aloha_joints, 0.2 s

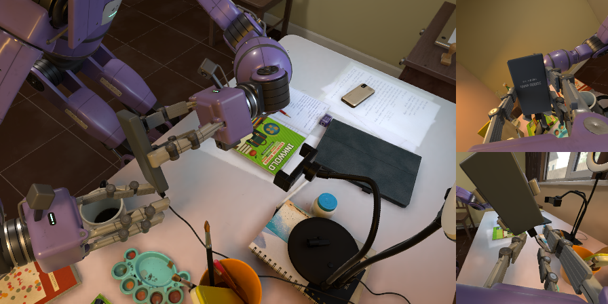R joints 12 52 54 96 127 -84 125, 468 -462 952, 59 78 -20, 77 -62 -16, 39. L joints 98 7 -43 70 124 -55 84, 458 -413 1026, -50 -87 0, -75 43 -50, 65. Torso joints 307. Camera 659 -656 1406, -19 59 -78, 92 38 6
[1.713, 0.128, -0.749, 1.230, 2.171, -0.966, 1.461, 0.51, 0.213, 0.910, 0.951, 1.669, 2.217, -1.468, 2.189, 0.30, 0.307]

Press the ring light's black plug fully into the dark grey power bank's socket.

[1.712, 0.127, -0.749, 1.231, 2.169, -0.963, 1.460, 0.43, 0.206, 0.914, 0.967, 1.648, 2.228, -1.490, 2.179, 0.30, 0.307]
